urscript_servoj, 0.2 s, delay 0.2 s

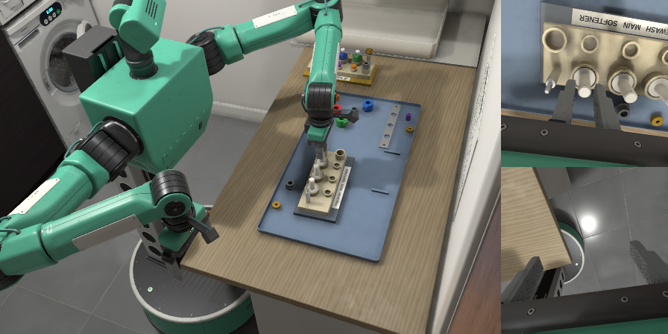R joints 140 71 -120 120 -68 98 -134, 440 -372 246, 0 0 -100, 0 -100 0, 110. L joints 103 44 -103 117 -84 82 -101, 506 169 95, 0 0 -100, 14 -99 0, 23. Torso joints 579. Base. Camera 956 -796 1161, -42 56 -72, 86 49 -12
servoj([2.4450, 1.2426, -2.0904, 2.0949, -1.1879, 1.7161, -2.3332]) # right
rq_move(0) # right
servoj([1.7929, 0.7627, -1.7943, 2.0356, -1.4611, 1.4331, -1.7574]) # left
rq_move(202) # left
set_torso([0.579])
set_base([0.000, 0.000, 0.0000])

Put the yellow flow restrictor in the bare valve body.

servoj([2.4458, 1.2420, -2.0899, 2.0953, -1.1871, 1.7166, -2.3321]) # right
servoj([1.8536, 0.8444, -1.7593, 2.0774, -1.3993, 1.4966, -1.7959]) # left
